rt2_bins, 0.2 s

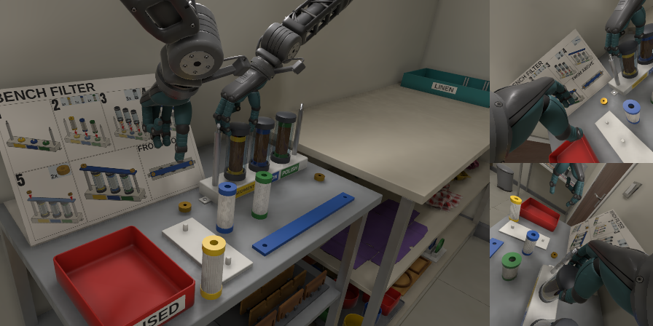R 261 30 170, 1 -1 -100, 27 96 0, 49, tips 16 12 125, 24 77 126, 6 77 125, -10 40 59. L 175 283 216, 0 -1 -100, -98 17 0, 54, tips 15 -13 124, 23 -81 125, 6 -81 125, -10 -40 66. Base. Camera -324 630 487, 61 -66 -44, -70 -71 9

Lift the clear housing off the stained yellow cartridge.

0 128 129 129 129 128 182 161 128 120 130 128 132 128 128 132 129 128 129 127 128 128 128 128 128 128 112 128 128 128 128 128 128 128 128 128 128 128 128 128 128 128
